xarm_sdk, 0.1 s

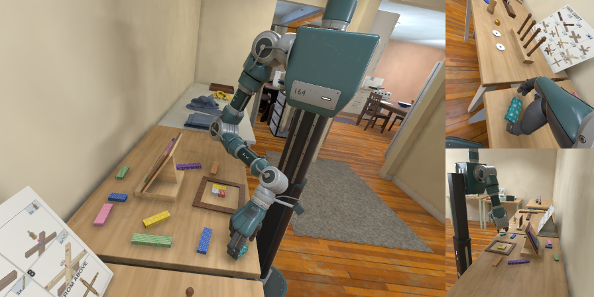R 319 13 40, -1 0 -100, 99 -14 -1, 72, tips 15 3 125, 24 90 126, 7 90 126, -10 40 66, -22 40 59. Base. Camera 762 150 577, -76 -47 -44, -58 80 16
arm.set_servo_cartesian([319.1, 13.1, 40.2, -179.5, 0.3, 82.0])
arm.set_gripper_position(634)
arm.move_thumb(15.2, 3.4, 124.6)
arm.move_index(23.7, 89.8, 125.5)
arm.move_middle(6.6, 90.3, 125.9)
arm.move_ring(-10.2, 39.9, 66.1)
arm.move_little(-21.7, 39.5, 59.1)
base.move(0.0, 0.0, 0.0)

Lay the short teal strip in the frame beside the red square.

arm.set_servo_cartesian([320.1, 8.7, 37.0, -179.8, 0.5, 82.0])
arm.set_gripper_position(635)
arm.move_index(23.6, 90.0, 125.5)
arm.move_middle(6.6, 90.4, 125.9)
arm.move_ring(-10.2, 39.8, 66.1)
arm.move_little(-21.5, 39.5, 58.4)
base.move(0.1, 0.1, 0.0)
